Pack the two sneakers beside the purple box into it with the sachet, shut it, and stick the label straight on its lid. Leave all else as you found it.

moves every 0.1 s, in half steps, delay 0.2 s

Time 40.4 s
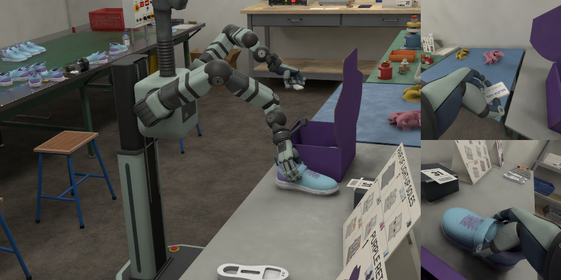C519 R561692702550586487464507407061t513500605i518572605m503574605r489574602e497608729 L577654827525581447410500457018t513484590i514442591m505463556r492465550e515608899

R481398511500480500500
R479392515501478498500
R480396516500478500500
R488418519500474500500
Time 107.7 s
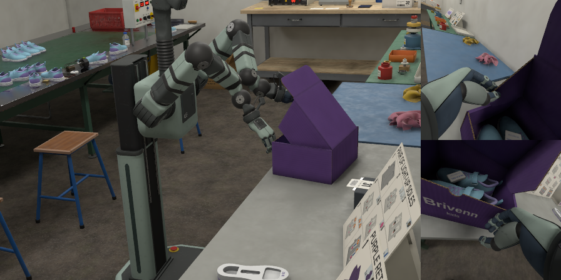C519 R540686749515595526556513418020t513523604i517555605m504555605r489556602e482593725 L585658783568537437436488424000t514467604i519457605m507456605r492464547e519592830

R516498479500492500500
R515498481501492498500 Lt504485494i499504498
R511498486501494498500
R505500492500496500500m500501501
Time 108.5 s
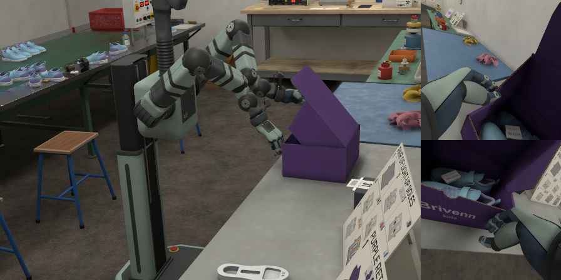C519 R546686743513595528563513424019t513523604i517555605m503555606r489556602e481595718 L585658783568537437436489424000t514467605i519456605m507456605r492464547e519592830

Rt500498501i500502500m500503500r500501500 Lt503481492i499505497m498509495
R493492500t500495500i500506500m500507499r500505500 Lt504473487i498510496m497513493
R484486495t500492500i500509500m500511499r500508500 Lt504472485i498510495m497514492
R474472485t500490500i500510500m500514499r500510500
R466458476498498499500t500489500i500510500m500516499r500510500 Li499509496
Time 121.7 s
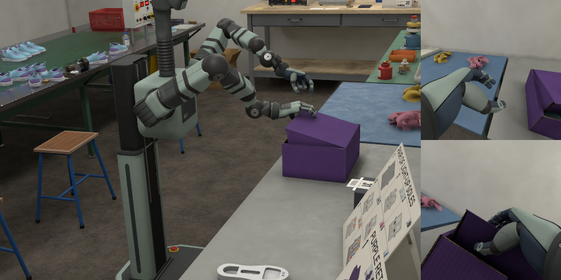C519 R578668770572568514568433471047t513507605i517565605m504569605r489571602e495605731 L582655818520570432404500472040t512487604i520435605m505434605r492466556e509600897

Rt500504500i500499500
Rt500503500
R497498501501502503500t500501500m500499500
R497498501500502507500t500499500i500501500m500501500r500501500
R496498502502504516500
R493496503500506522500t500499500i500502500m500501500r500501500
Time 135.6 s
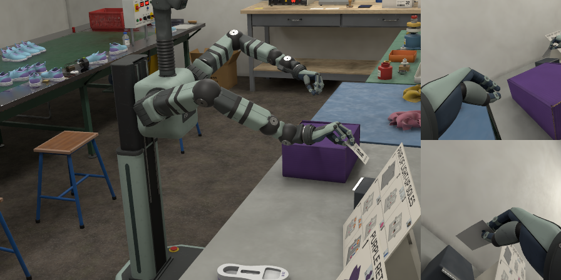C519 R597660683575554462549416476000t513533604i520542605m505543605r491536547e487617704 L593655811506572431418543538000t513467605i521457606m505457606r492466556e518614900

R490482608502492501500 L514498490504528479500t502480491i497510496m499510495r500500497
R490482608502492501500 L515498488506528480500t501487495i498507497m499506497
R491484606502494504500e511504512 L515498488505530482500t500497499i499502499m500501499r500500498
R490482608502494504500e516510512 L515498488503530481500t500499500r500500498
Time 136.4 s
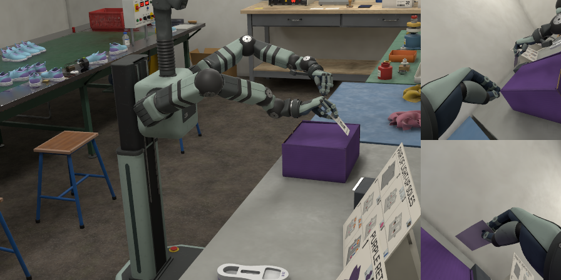C519 R593652730577558471554418481000t513533604i520542605m505543605r491536547e490612711 L601655807499576435459559570000t513464604i520458605m505459605r492466551e531619887

R488482607501492503500 L513498487504528479500t500497499i499502499m500502499
R488482607501494503500 L513498487506528480500m500501499
R488482607501494503500 L512498489505526482500
R489484602501494503500e535526560 L507498493504520486500i500499500
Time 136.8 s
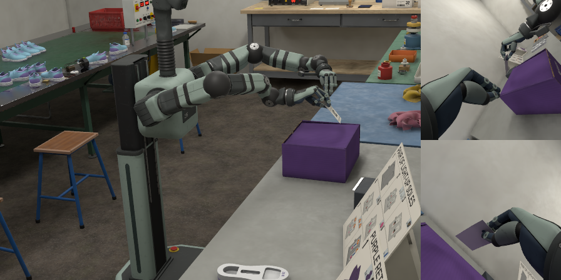C519 R592649753577560476557420483000t513533604i520542605m505543605r491536547e496616718 L604655805498579438485561578000t512465604i520460605m505459605r492465550e538626878

R489484595502494501500e529522559 L502500497501512491500
R491488573502494501500 L498498496500506496500
R491490547
R494494520
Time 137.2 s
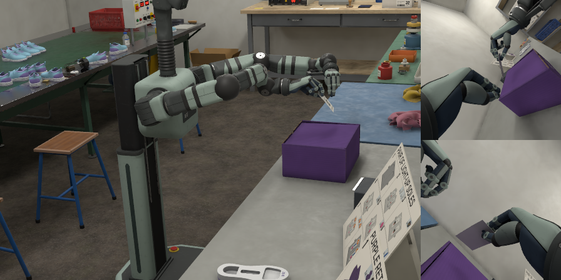C519 R590645775577561481559421485000t513533604i520542605m505543605r491536547e504622730 L607655803497581441503559581000t512465604i519460605m505459605r492465550e543634868

hold
Lt500497498
R496498500t502508497m500495497 Li501499500
hold
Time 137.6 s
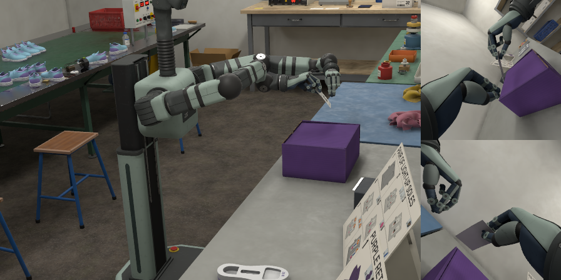C519 R590644782577561482560421486000t513533604i520542605m505543605r491536547e505623735 L607655803497581441505559581000t512465604i519460605m505459605r492465550e543635867

Lt500497499
hold
R495500497 L494498498
L491496499
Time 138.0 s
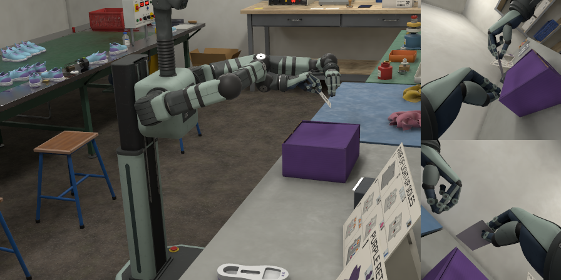C519 R590644782577561482560421486000t513533604i520542605m506542604r491536547e505623735 L607655803497581441504559581000t512466603i520460605m505459605r492465550e543635867

hold
hold
hold
R496498500 B500500499
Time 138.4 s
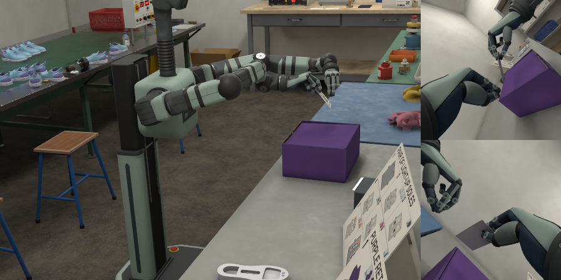C519 R589644781577561482560421486000t513533604i520542605m506542604r491536547e505623735 L607655803497581441504559581000t512466604i520460605m505459605r492465550e543634868

B502498489
B504494472
Li500499500 B506490456
L495500490r500500501 B507489448
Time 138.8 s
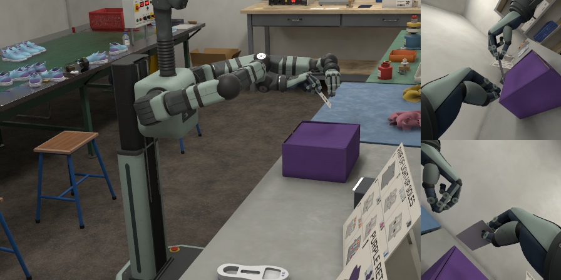C519 R589644778576561480559421485000t513533604i520542605m506542604r491536547e505623734 L607655800496581441506559580000t512466604i520460605m505459605r492465550e543634866

B507490452
B505493466
hold
hold
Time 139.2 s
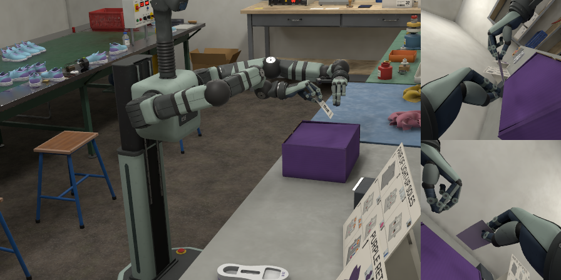C519 R585645750573562470557421476000t513533604i520542605m506542604r491536547e495623720 L605655769487581443518558579000t512466604i520460605m505459605r492465551e552634846

hold
hold
hold
hold
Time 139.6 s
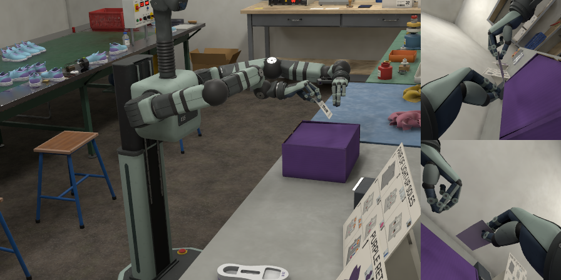C519 R584644751573561469556421476000t513533604i520542605m506542604r491536547e493623718 L605655769487581443518559579000t512466604i520460605m505459605r492465551e553634843

hold
hold
hold
hold
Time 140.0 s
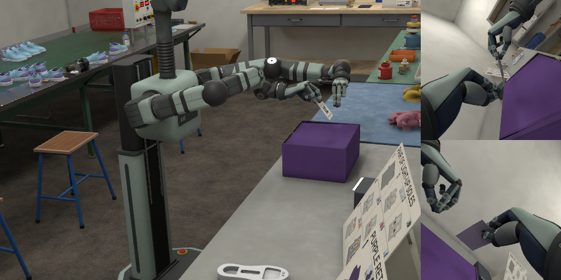C519 R584644749573561469556421476000t513533604i520542605m506542604r491536547e493623718 L605655768487581443518559579000t512466604i520460605m505459605r492465551e553635842

R496504495 L493500493
R495512492 L493502486
R499524487 L490504475
R499534483 L487508465
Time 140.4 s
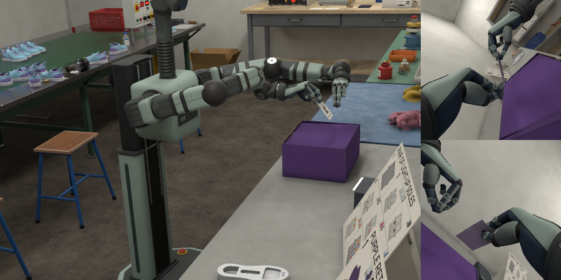C519 R584645749573561469556421476000t513533604i520542605m506542604r491536547e493623718 L605655767487581443518559579000t512466604i520460605m505459605r492465551e553634842

R500542478501502498500 L486510463
R500542478 L485510460
R500536486 L485510460
R498528492 L484512461
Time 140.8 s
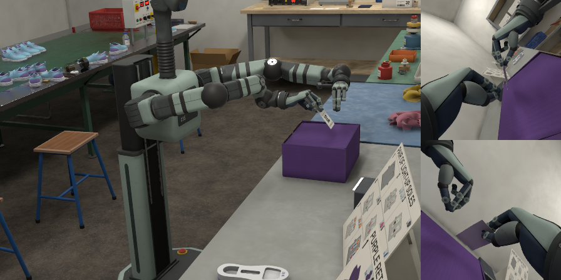C519 R585653745573561469556421475000t513533604i520542605m506542604r491536547e493624716 L603657760487581443518559579000t512466604i520460605m505459605r492465551e553635839

R495524497 L483512463
R494520498 L482514462500502500500
R492520502497500493500 L481516464
R487522506494500487500 L481518464
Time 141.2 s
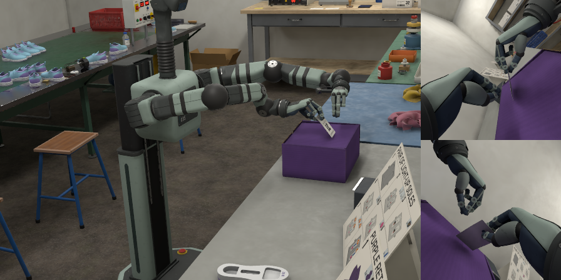C519 R585660744573561469556421475000t513533604i520542605m506542604r491536547e493626715 L601660752486581443518559579000t512466604i520460605m505459605r492465551e553635834

R484520506494500484500 L480516468
R484520506494500487500 L479516470
R488516504497500491500 L482510476
R492510502497500493500 L486510484
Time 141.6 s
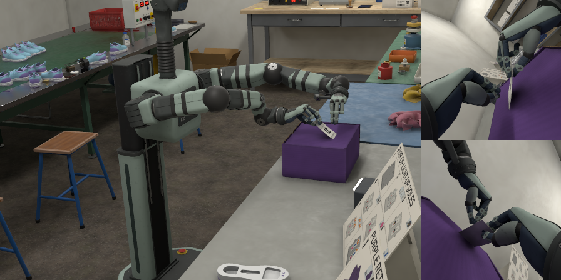C519 R583664745578553467549415478000t513533604i520542605m506542604r491536547e494627716 L598664744486581443519559579000t512466604i520460605m505459605r492465551e553637830

L486518484
R496500500 L483530482
R496498500 L484532485
L488528492
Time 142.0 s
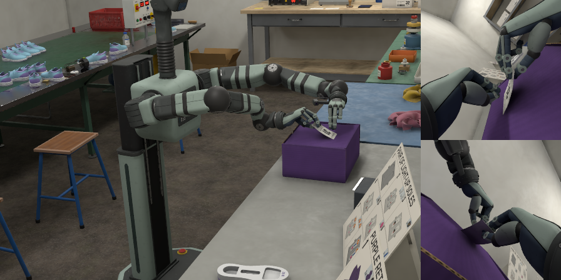C519 R582666745580550466545413479000t513533604i520542605m506542604r491536547e495629718 L595668740486581443519559579000t512466604i520460605m505459605r492465551e552638828

L489524498
L492522502
L493518500t501490496i499504498m500506497
Lt502483491i497509495m499512493r500500499
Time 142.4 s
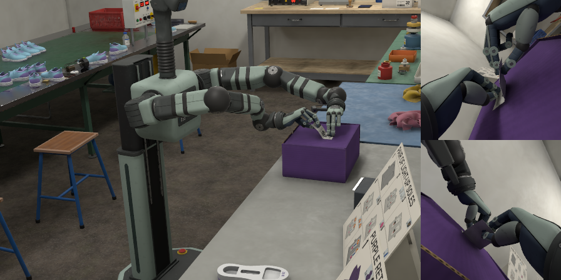C519 R582666745579550466546413479000t513533604i520541605m506542604r491536547e495629718 L594673739486581442519559578000t512463602i520459605m505458605r492465551e553640827

Lt503481490i496512494m499514492r500500498
Lt502486493i497508496m499511494
Rt502506498i499496498m499497498 Lt502491497i499505498m499508497r500499498
Rt501502499i500499499m500499499 Lt502496499i500502499m500505498r499500500
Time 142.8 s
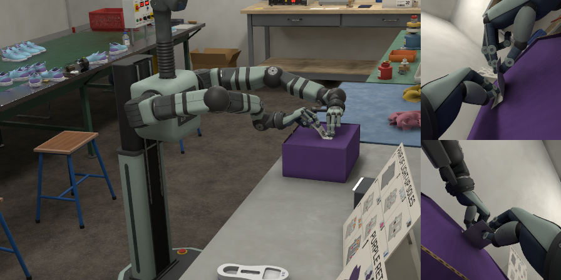C519 R582666745579550466546413479000t513533604i519541605m506542604r491536547e495629718 L594674739487580442519560578000t512460602i518462604m505458605r492465550e553640827

Rt499500500i500501500m500501500 L494514501t501499501i499501500m501504499r500500501
Rt499500500 Li498502499r500501502
R497498498t500500499i500501500m500502500 L494516498t501499500r500501502
R499496497t500500499i500502500 L494516498
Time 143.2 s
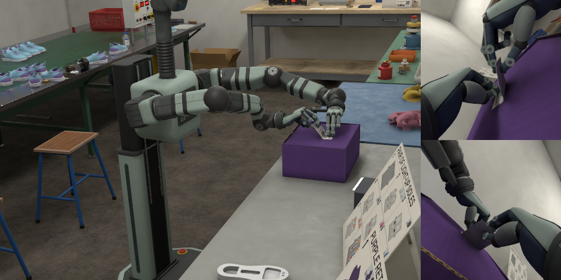C519 R582666745580550466545413479000t512531604i520542605m506542604r491536547e495629718 L594674739487580442519560578000t513460602i521460605m505458606r492465550e553640827

R499494497t501498499i500504500m500503500 Lr500500501
R499492497t500494500i500509501m500509501r500499502 Lr500500501
R499492497t501492500i500511500m500510501r500498505
R502492497t500493500i500508500r500498506
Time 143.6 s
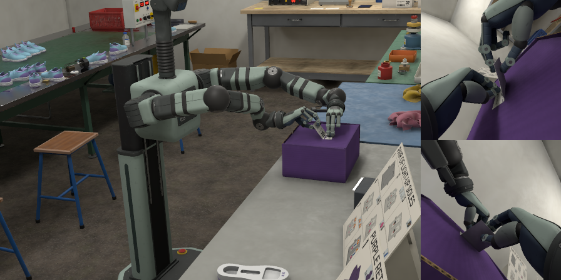C519 R582665745580550466545413479005t512527604i520545605m505545604r491536547e495628718 L594674739487580442519560578000t513460602i520459605m505457606r491466551e553641827

R502492497t501494500
Rr500500504
hold
hold
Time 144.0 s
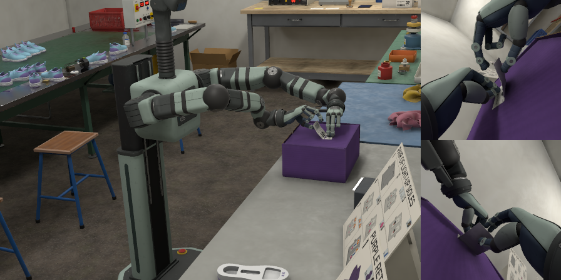C519 R583664745580550466545413479023t513519604i520554605m506554605r491533553e494627718 L594674739487580442519560578000t513460602i520459605m505457606r491466552e553641827

Rt500501500
Rt500501501
Rt500502501
R501500498t500502501
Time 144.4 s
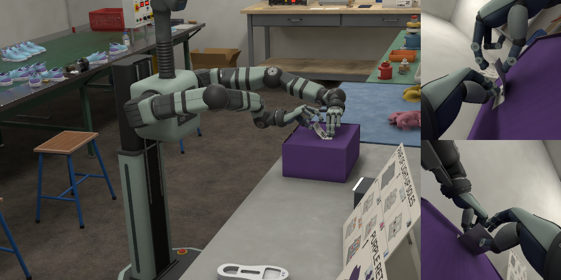C519 R583664745580550466545413479024t513518604i520554605m506554605r491534555e494627718 L594674739487580442519560578000t513460602i520459605m505457606r491466552e553641827

Rt500502500
Rt500502500
hold
hold
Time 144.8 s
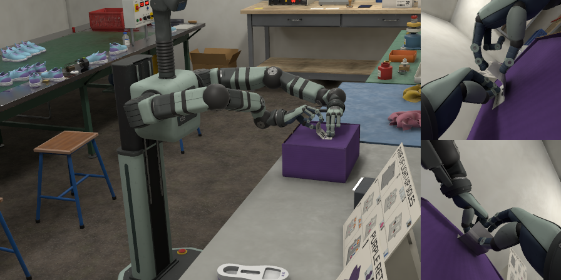C519 R583664745579550465545413479021t513520605i520554605m506554605r491534555e494627718 L594674739487580442519560578000t513460602i520459605m505457606r491466552e553641827

R498500499502500504500
R499502497505500510500
R500504496509500520500
R503504495513500528500
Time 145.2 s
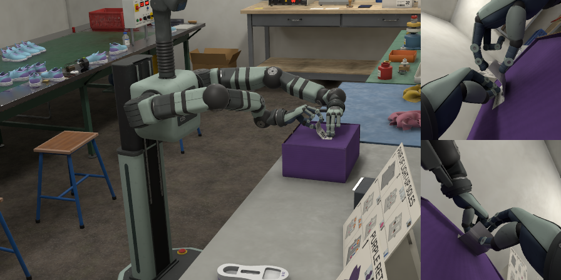C519 R583664745578552466547415479020t512522605i520554605m506554605r491534555e494627718 L594674739487580442519560578000t513460602i520459605m505457606r491466552e553641827

R505506496516500531500
R505504496514500533500
R502506497514500533500t501500499
R499504497516500531500
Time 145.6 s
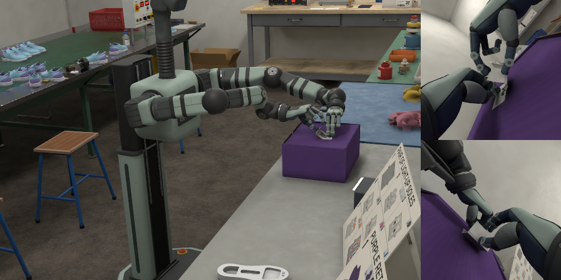C519 R584666744566569472563428471020t513522605i520554605m506554605r491534555e493629715 L594674739487580442519560578000t513460602i520459605m505457606r491466552e553641827

R492504502513500525500
R484502506508500517500t500499500e504508505
R475500510505500510500
R468498513
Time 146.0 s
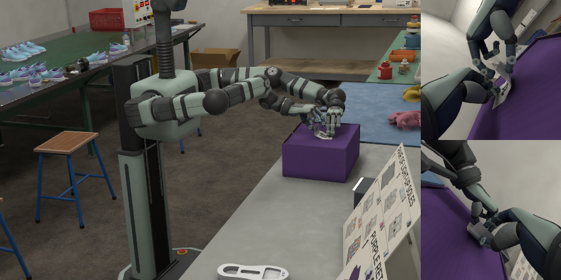C519 R583667745550584479576445466020t513522604i520554605m506554605r491534555e494630716 L594674739487580442519560578000t513460602i520459605m505457606r491466552e553641827

R465496513501500503500t500500501e503492507
R468498513t500501500e501480510
R475498510501502503500t500502500e500478512
R484498506t500503500e499484509
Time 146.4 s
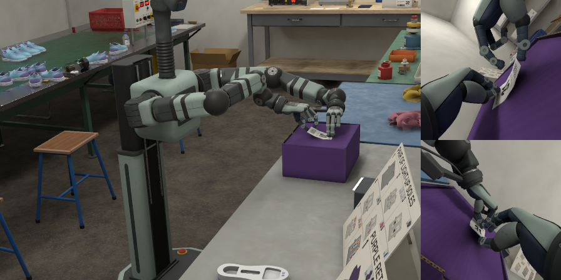C519 R576667747547586480579449465021t513521605i520554605m506554605r491534555e494630716 L594674739487580442519560578000t513460602i520459605m505457606r491466552e553641827

R492500502
R497500498500500500500
hold
hold
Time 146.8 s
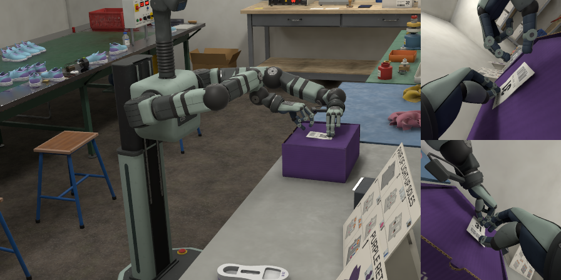C519 R574667749546587480579450464018t513524605i520554605m506554605r491534555e494627718 L594674739487580442519560578000t513460602i520459605m505457606r491466552e553641827

R494494498t500498500i500502500m500502500 L494500498
R488488497t499494500i500506500m500506500e494480498 L493486500
R476478497t500491500i500509500m500509500e485456497 L479484503
R466470497t500489500i500510500m500510500e478440500 L465490511t501497499i499503499
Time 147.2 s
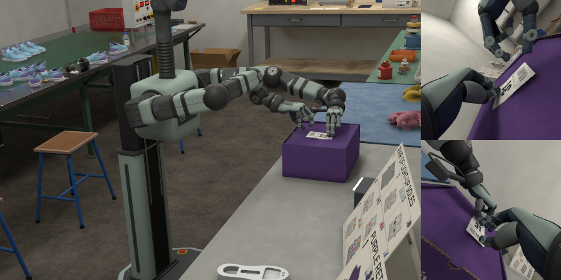C519 R573666748546587480579450464020t513523605i520556605m506556605r491534555e494626718 L594674739486581443519559578000t512460603i520460605m505458606r491466552e553640827

R460466496t500489500i500511500m500511500e476440501 L468504513t501496499m499505497
R462468490t500489500i500511500m500511500e472444496 L483516508t501494498i498504498
R464474482499500497500t500489500i500511500m500511500e470452491 L493518500r500500499
R464478479t500488500i500511500m500511500e470458488 Lt501493497i498505497m500506496
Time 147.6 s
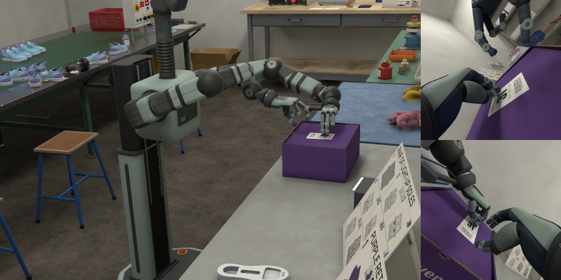C519 R567660747546586480579450465045t513511605i520568605m506568605r491534555e490615718 L589673741486581443519559578000t512460603i520459605m505458606r491466552e553634832

R462480478498500496500t500488500i500510500m500511500e470462488 L497496498t501499499i499504499m500504498
R463482476498500496500t500489499i500510500m500511500e468462491 L494484498
R462484473499500494500t500492498i500507499m500509500e465462492 L480484506501500498500t501498499i499502499r500500501
R461484475499500494500i500505499e465464492 L464494515t501496499i499503499
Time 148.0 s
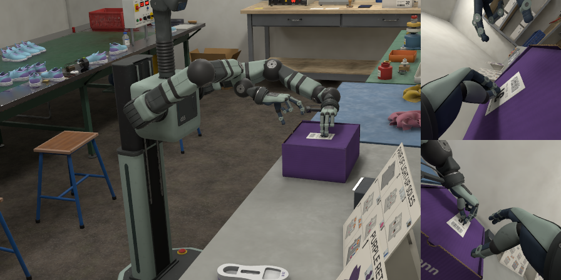C519 R560656743548585479578447466075t512495605i520583605m506583605r491534555e483605716 L589674741486581443519559579000t512460603i520459605m505458605r491466551e553634832

R459484476497500493500e464466493 L468508513t501495499i499503499m500505498
R461484475497500493500i500501500e463466495 L481518507t502494498m500505497r500500499
R463484472498500496500e461468494 L494518501
R462486473498500496500e460468496 Lt501493497i498506497m499507496
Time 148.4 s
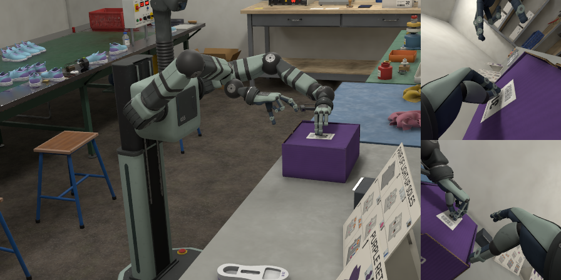C519 R552653737552582478575443466081t512490603i520590604m506590605r491534555e475597715 L584673743487581443519559579000t512460603i520460605m505458606r491466552e552628836

R462486473498500496500e458470499 L496496500t501499499i498504498m500505498
R464486475499500494500e457472501 L494484501r500500501
R462484473499500494500e456474502 L481484507t501498499i499501499m500504498
R461484475496500495500e457474501 L465494513t501496499i499502499
